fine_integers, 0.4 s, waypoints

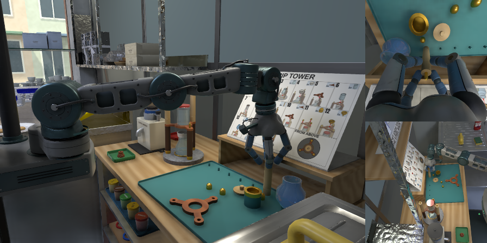R 642 -344 888, 17 1 -99, 67 73 12, 32, tips 0 -25 157, 26 0 157, 0 26 157, -26 0 157. Base. Camera 19 -871 1192, 49 84 -23, 86 -50 0
64227,-34366,88783,10923,27755,1014,3172,0,-2506,15744,2562,0,15714,0,2566,15732,-2582,0,15719,0,0,0

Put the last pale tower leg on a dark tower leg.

64553,-34349,88691,10934,27736,997,639,0,-1486,15480,1277,0,15348,0,1246,15301,-1304,0,15367,0,1,-3
